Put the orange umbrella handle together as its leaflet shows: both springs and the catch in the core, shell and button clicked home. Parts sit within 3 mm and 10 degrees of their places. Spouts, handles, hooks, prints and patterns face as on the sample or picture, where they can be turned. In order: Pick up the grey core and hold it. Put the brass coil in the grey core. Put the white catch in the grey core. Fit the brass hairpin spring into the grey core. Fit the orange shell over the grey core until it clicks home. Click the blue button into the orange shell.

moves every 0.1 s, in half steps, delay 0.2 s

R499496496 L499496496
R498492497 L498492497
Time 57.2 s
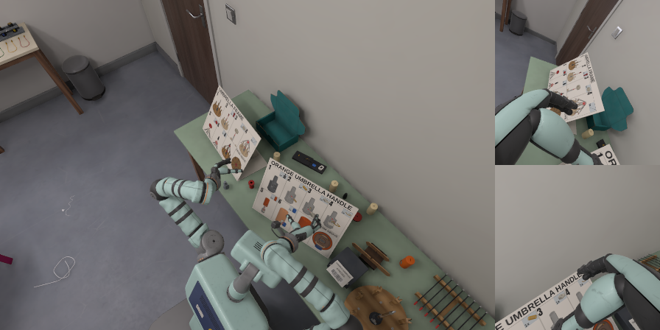C558 R532749352505550586600500494080t513490603i518589604m503590605e554748264 L471749408586528543551460424080t513510603i518411604m503411605e393771395

R496484495502500499500e495486494 L496484495502500499500e490484490
R495474494e491470485 L495474494e480470480
R493464491e488460484 L491466492e480456480
R494460492e488456484 L492460493e479448483
R498454497e485450484 L498452497e481438482
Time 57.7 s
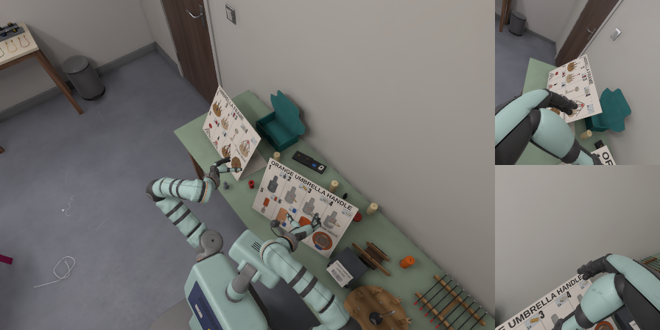C558 R531744351505550587600500494080t513490603i518589604m503590605e552744262 L471745407586527543551460424080t513510603i518411604m503411605e391768392

R491438492502500496500e479444483 L500446497502500499500e484434479
R480426483504500495500e474440482 L500450497e485438484
R469420476505500494500e470436480 L498454497e487442490
R466422475505500494500e470436480 L498456497e488442491
R468424477504500492500e471438482 L499458496e490442493
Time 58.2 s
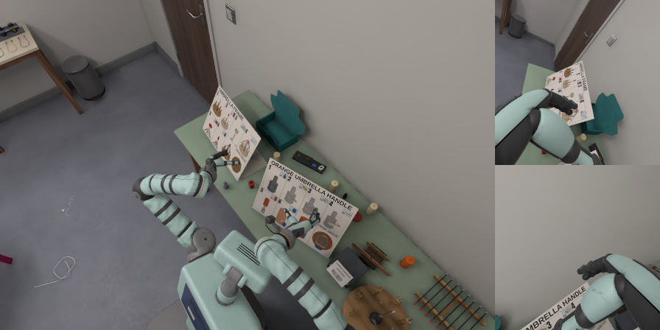C558 R528728349507548588600497494080t513490603i518589604m503590605e546728256 L470732407586527544551461424080t513510603i518411604m503411605e385751385

R468424477504500492500e471438481 L500458497e491442492
R471430477505500494500e473440483 L500460497e491444494
R471430477505500494500e473440480 L499458496e491444494
R468426476504500495500e470440480 L500454497e491442492
R468428476504500495500e473442483 L499458498e493444490
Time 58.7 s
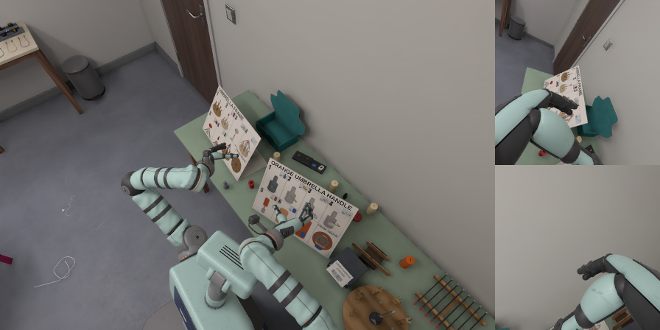C558 R519707343510543590599490494080t513490603i518589604m503590605e537710251 L470721407586527544551460424080t513510603i518411604m503411605e381735382

R469430478505500494500e473444483 L499458498e493444490
R472434478504500495500e475446483 L500458497e494444492
R472434478504500495500e475446483 L500458497e494444492
R471434477504500495500e473444483 L500456497e495444489
R472438478504500495500e475448483 L500458497e495446489
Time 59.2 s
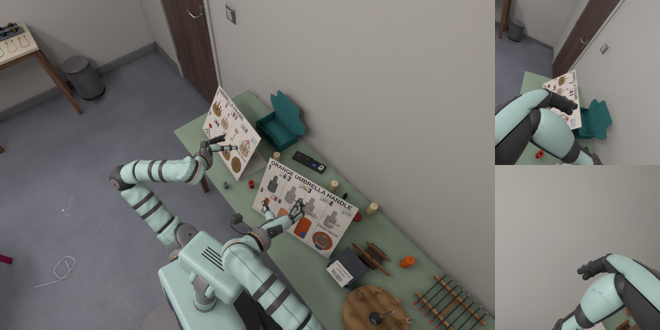C558 R510688338512539591599485493080t513490603i518589604m503590605e528693245 L470710407586527544551461424080t513510603i518411604m503411605e379719379

R475440479504500495500e477450485 L500460497e496448491
R476440480504500495500e478450486 L500458497e495446489
R477442482504500495500e478450486 L500458497e495446489
R474442481504500495500e478450486 L500458497498500501500e496446488
R476442480502500496500e478452486 L500460497e496446488
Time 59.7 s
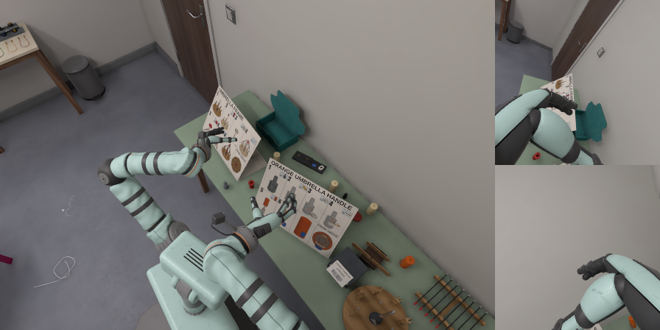C558 R503671333514536592598480493080t513490603i518589604m503590605e521678240 L470699407586527544551460424080t513510603i518411604m503411605e377704376

R477446482502500496500e481452487 L500460497e496448488
R478446484502500496500e482452488 L500458497e495446486
R481446484502500496500e482452488 L500460497e497444485
R482450486503500498500e486454488 L502464499e495446486
R486462488503500498500e490458490 L502470499e497450490
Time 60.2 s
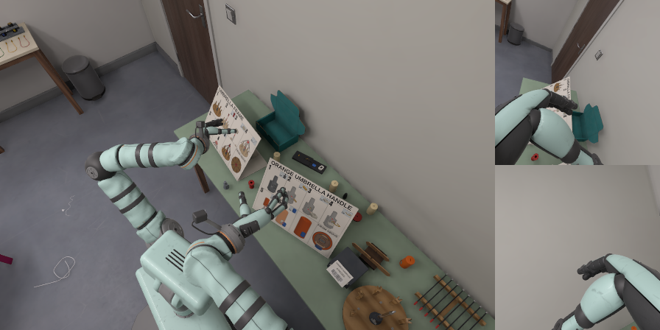C558 R497656329516533593597476492080t513490603i518589604m503590605e515665237 L471688407586528543551460424080t513510603i518411604m503411605e376688372

R490474490e493470493 L500478497e499464491
R495484493 L500488497e499480491
L503496498
hold
hold
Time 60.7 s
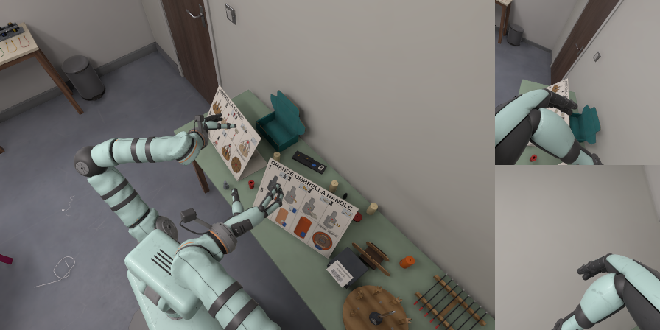C558 R494648327516531594597475492080t513490603i518589604m503590605e512655235 L471683408586528543551460424080t513510603i518411604m503411605e375677369

hold
hold
Lm500501500
Li498500500m500513500
Li497500500m500540488
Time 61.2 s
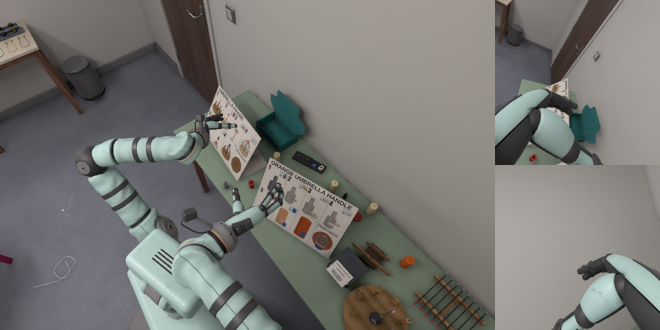C558 R494648327516532594597475492080t513490603i518589604m503590605e512655235 L471683408586528543551460424080t513510603i518411604m503411605e375677369

Li496500500m501547471
Lm502538460
Li498500500m502517467
hold
hold
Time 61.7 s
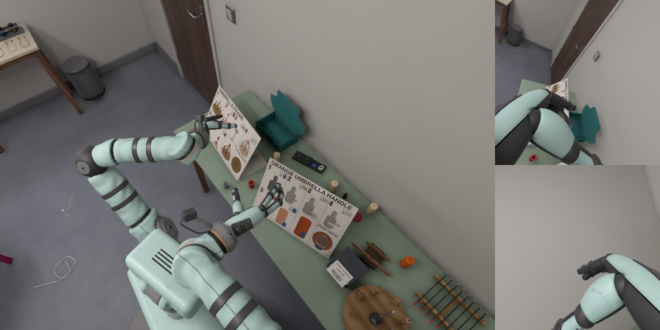C558 R494648327516532594597475492080t513490603i518589604m503590605e512655235 L471683408586528543551460424062t513510603i514411604m505461573e375677369

hold
L498510501500504503500t500495501i499505501e497516517
L497526510499508508500t500489501i499511501e495534538
L495550521498512511500t500488501i500511501
L495570531498518514500t500487500i500512500
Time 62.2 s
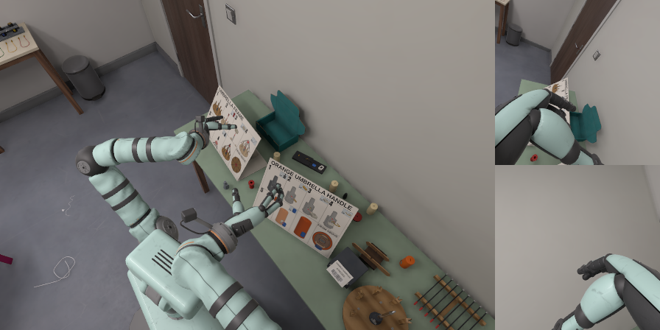C558 R494648327516531594597475492080t513490603i518589604m503590605e512655235 L471686408586529541550461423057t513508604i513414605m505463562e375678370

L493584532497524517500t500488500i500512500
R499496496 L491590529497526517500t500488500i500513500
L484592526500526517500t500487500i500513500
L479592522502528516500t500489500i500507500
L476594522500530514500t500494499i501507499m500500499
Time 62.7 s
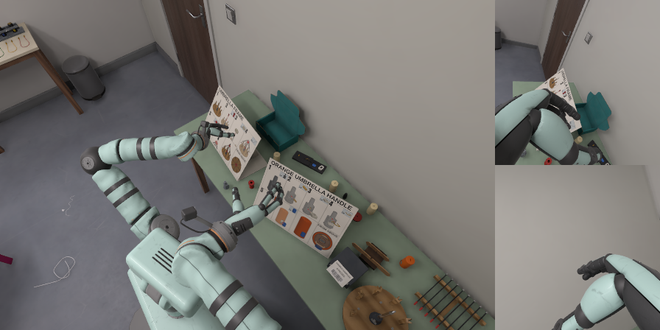C558 R494648328516532593597475492080t513490603i518589604m503590605e512655235 L470708417588542522538466414028t513489605i513433605m505463562e369690378

L475594523502530513500t500502500i500502500m500501500
L472594523504530512500t500499500i500503500
L472594520505532511500t500493499i500506499
L473594517507532510500t501479495i502519495m500500498
L472594515507530510500t500499500i500500501m500499500
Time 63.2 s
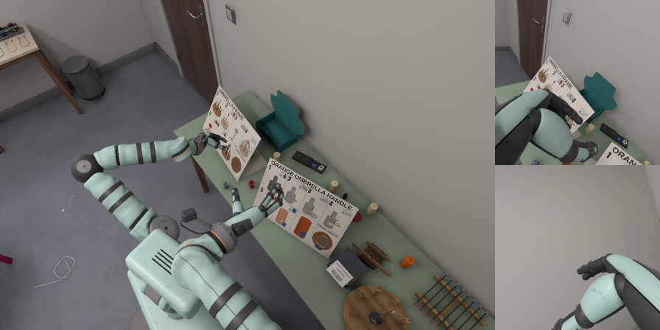C558 R494648327516532594597475492080t513490603i518589604m503590605e512655234 L463736423585552498515471405018t513483604i513441605m505464562e364691372

L470592514509530509500t500504501
L472592513509530506500i499490502m500500501
L472594513508528504500
L472594513508526504500
L474594511511524505500
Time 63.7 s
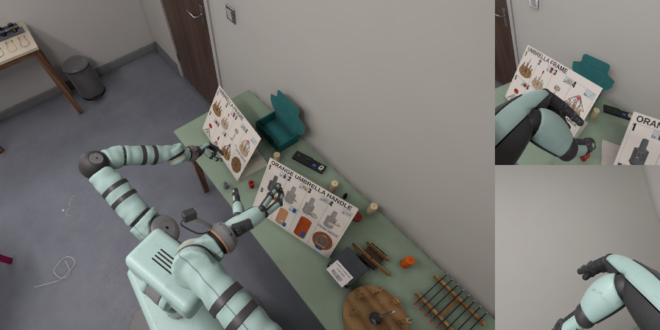C558 R494648327516531594597475492080t513490603i518589604m503590605e512655234 L455763427578559478488479403013t513479604i513443605m505463562e366694378

L475596510511522502500
L478596511511520502500
L477596512510518503500
L478598513510516500500
L483598514512512499500e572550556
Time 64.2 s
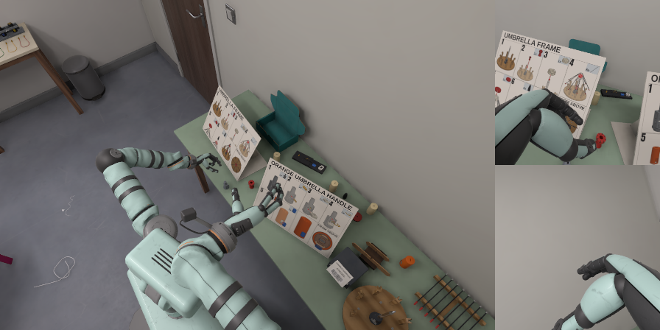C558 R494648327516531594597475492080t513490603i518589604m503590605e512655234 L448790431571563467467488406014t513480604i513442605m505464562e370708389

L489592515512510499500e555566542
L489586513508506497500
L491570509506504498500
L495554506506502498500
L498536504504502499500
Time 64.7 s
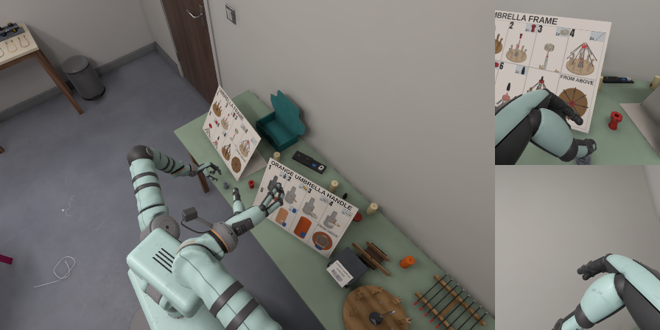C558 R494648327516532594597475492080t513490603i518589604m503590605e512656234 L445817435568564465457497410014t513480604i513442605m505464562e388722402

L498522501
L499508498
L499500498
L499496498502500499500
hold
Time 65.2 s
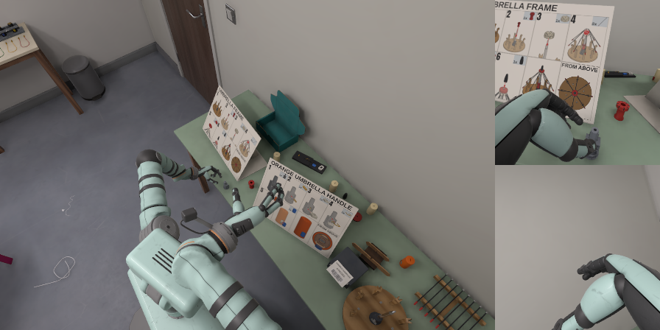C558 R494648327516532594597475492080t513490603i518589604m503590605e512656234 L444825437568565465455499411014t513480604i513442605m505464562e392732404

hold
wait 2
L499494496
L499492496
hold
hold
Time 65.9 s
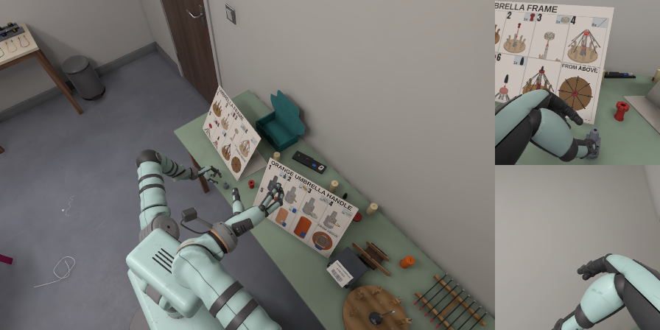C558 R494648327516532594597475492080t513490603i518589604m503590605e512656234 L444825437568564466455500411014t513480604i513442605m505464562e392732404

L500496497 E501501
E511514
E532541
E559575
E581603
E593618
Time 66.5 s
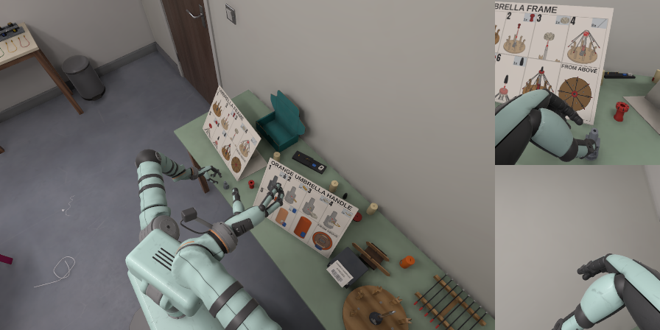C558 R494648327516532594597475492080t513490603i518589604m503590605e512656234 L444824437568564466455500411014t513480604i513442605m505464562e392732404

E590614
E574593
E547559
hold
hold
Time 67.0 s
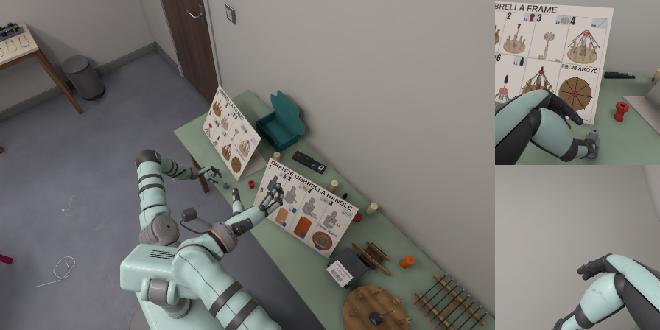C558 R494648327516532594597475492080t513490603i518589604m503590605e512656234 L444824437568564466455500411014t513480604i513442605m505464562e392732404

hold
hold
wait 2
L510506498
L520516497
L524520497
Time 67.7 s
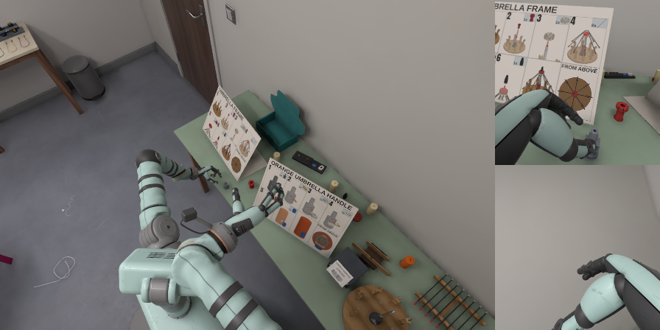C558 R494648327516532594597475492080t513490603i518589604m503590605e512656234 L444824437568564466455500411014t513480604i513442605m505464562e392732404

L524518495
L518512491
L512508492
hold
hold
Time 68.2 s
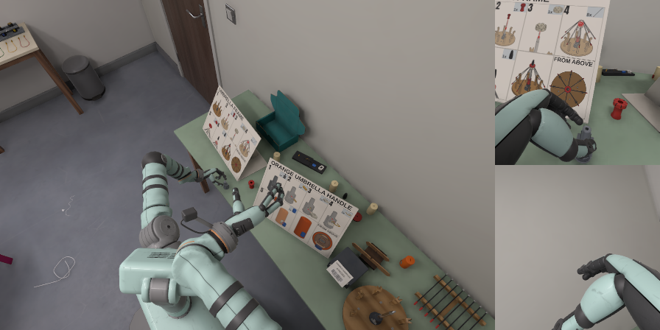C558 R494648327516532594597475492080t513490603i518589604m503590605e512656234 L450830436568564466455500411014t513480604i513442605m505464562e396737405

hold
Lt500495500i500503500
hold
Lt500495500i500503500
Lt500496500i500504500
Lt500496500
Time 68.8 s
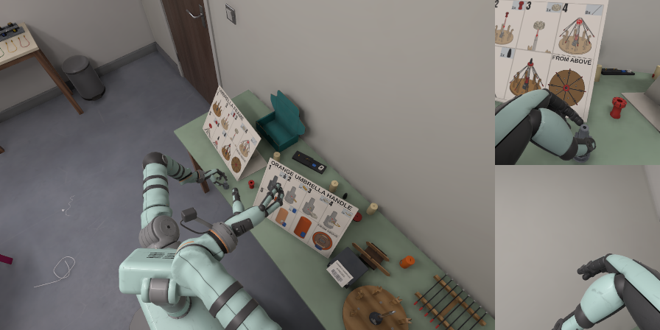C558 R494648327516532594597475492080t513490603i518589604m503590605e512656234 L451831436568564466455500411011t513477604i513444605m505464562e396737405

Lt500496500i500504500
Lt500496500i500504500
Lt500496500i500504500
Lt500499500i500501500
Lt500496498i501504498m500500499
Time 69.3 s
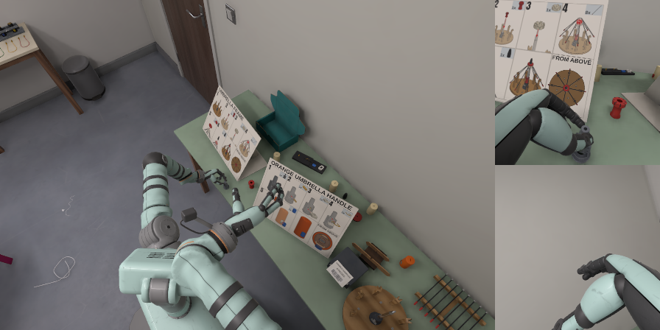C558 R494648327516532594597475492080t513490603i518589604m503590605e512656234 L451831436568564466455500411003t513472605i513448605m505464562e396737405

Lt500492497i501508497m500500497
Lt501490496i502510496
Li501509497m500500497
Lm500500497
hold
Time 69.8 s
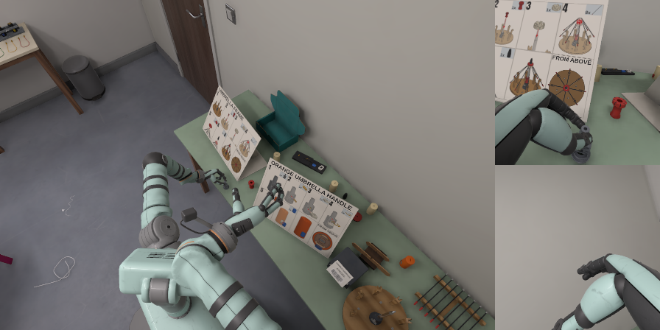C558 R494648327516532594597475492080t513490603i518589604m503590605e512656234 L451831436568564466455500411001t513470604i513449605m506464560e396737405

Lm500500497
hold
hold
R508498500498496502500t500505501i500495501m500494500 L500488498m500500498
R518500503494492506500t500511501i500489501m500489500 L500478498
R532502507488488512500i500488501m500488500 L502460496
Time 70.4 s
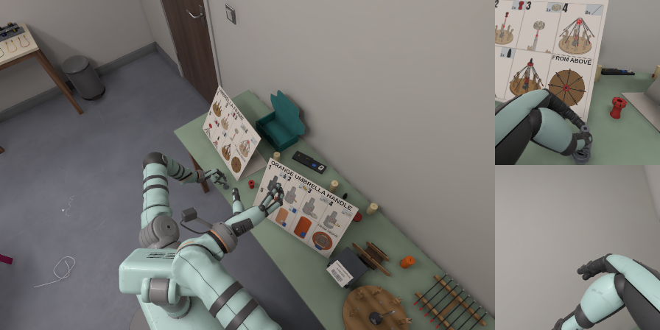C558 R494648327516532594597475492080t513490603i518589604m503590605e512656234 L451831436568564466455500411001t513470604i513450605m506463556e396737405

R545502512483482519500t500513500i500488500m500488500 L506444492500502500500m500499498
R551508516481478521500t500512500i500490500m500488500 L523438477498512504500
R553514516483478521500t500508500i500496500m500497500 L543438460494520506500
R555528518485476521500t500502500m500499500 L556442450492524508500
R555544520489474520500t500502500i500499500m500499500 L562446442494528508500
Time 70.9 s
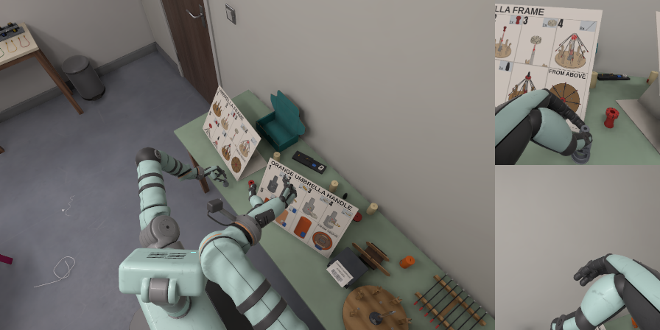C558 R503650331498544590599488508055t513505605i518573606m503574605e522662235 L453820433566565463452499412001t513470604i513450605m506463553e393727404

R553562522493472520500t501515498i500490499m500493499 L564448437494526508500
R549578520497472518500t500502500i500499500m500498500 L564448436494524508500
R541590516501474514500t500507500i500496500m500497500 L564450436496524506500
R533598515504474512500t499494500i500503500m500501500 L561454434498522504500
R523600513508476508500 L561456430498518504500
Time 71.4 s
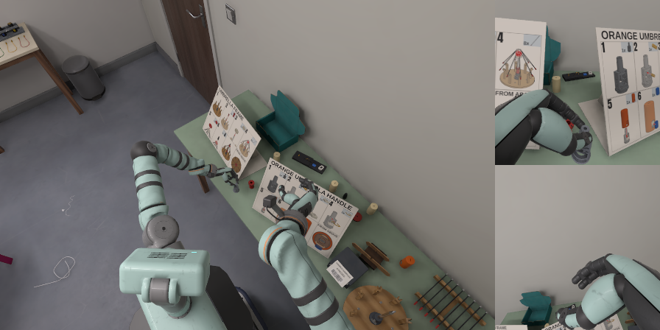C558 R517666338467550580594509533038t513516604i518566605m503568605e539678236 L469806418550567446434489426001t513470604i513450605m506462553e393717403

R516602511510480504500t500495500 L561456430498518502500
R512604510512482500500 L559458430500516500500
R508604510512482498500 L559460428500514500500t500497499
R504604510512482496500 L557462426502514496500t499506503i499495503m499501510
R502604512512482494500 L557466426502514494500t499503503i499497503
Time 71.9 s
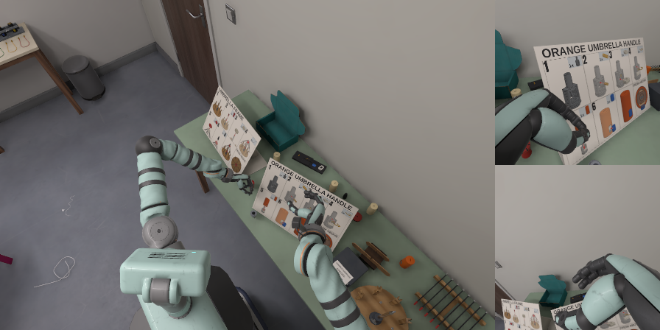C558 R523694342448541575584510553045t513511604i518569605m503569605e552702233 L486794399538568437422487439000t514465602i514455603m506462553e400711404

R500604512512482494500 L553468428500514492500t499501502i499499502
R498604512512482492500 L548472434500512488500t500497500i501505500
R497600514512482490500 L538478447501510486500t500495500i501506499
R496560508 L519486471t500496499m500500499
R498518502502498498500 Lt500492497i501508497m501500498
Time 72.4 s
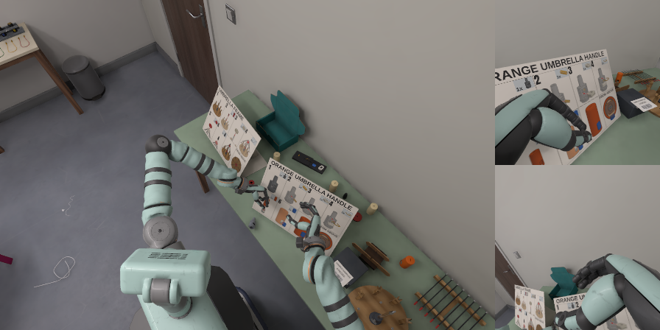C558 R524724346438537569574499567046t513510604i518569605m503569605e556727231 L501786379533567434414492449000t513467604i513453606m505464562e407714406

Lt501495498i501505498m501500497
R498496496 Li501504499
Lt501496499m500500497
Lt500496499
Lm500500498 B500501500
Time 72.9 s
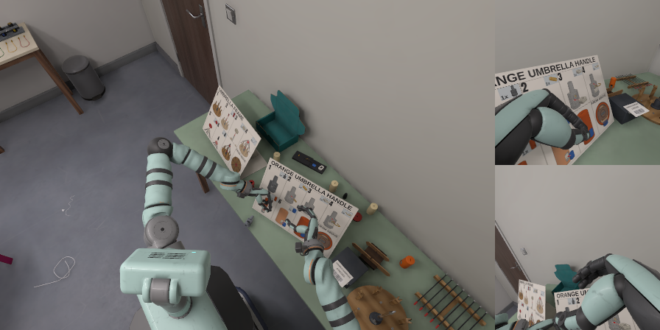C558 R523732347436536568571494570046t513510604i518569605m503569605e556733232 L504784376534566433413495451000t513465604i514456605m506463560e407717406

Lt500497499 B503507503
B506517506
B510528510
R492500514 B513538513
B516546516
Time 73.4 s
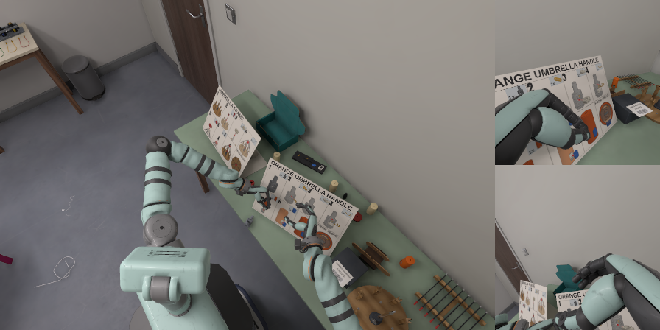C558 R522732351435536567570494571046t513510604i518569605m503569605e555733236 L502784380535567434414496450000t513465604i514456606m506463557e405717410

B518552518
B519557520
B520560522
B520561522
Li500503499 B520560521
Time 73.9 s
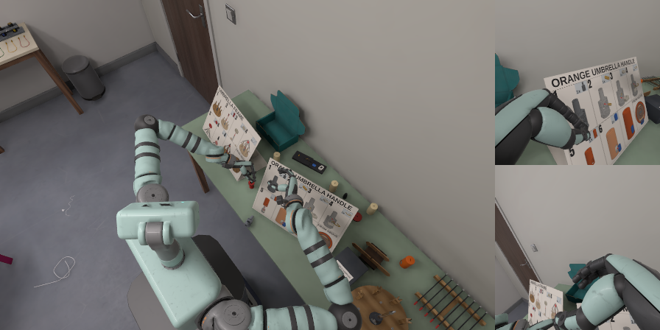C558 R508732388431536562565494576046t513510604i518569605m503569605e550733271 L487784415539566436417495444000t513465604i514456606m506463557e389717434

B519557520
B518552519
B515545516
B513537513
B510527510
